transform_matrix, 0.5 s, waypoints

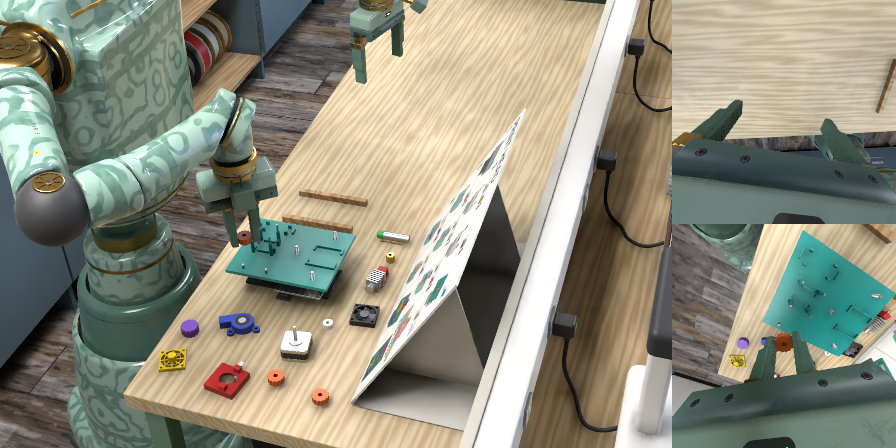R 381 -208 124, -1 0 -100, 77 64 -1, 23. L 432 317 151, 1 0 -100, -29 -96 0, 110. Base. Camera 973 -1252 1055, -31 73 -61, 94 34 -6
right matrix: -0.637 0.771 -0.007 0.381 0.771 0.637 -0.002 -0.208 0.003 -0.007 -1.000 0.124; gripper: 0.023
left matrix: 0.956 -0.292 0.008 0.432 -0.292 -0.956 0.002 0.317 0.007 -0.004 -1.000 0.151; gripper: 0.110
base: 0.000 0.000 0.000

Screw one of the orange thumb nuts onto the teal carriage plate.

right matrix: -0.775 0.631 -0.004 0.464 0.631 0.775 -0.001 -0.124 0.002 -0.004 -1.000 0.118; gripper: 0.019
left matrix: 0.956 -0.292 0.008 0.432 -0.292 -0.956 0.001 0.317 0.007 -0.003 -1.000 0.151
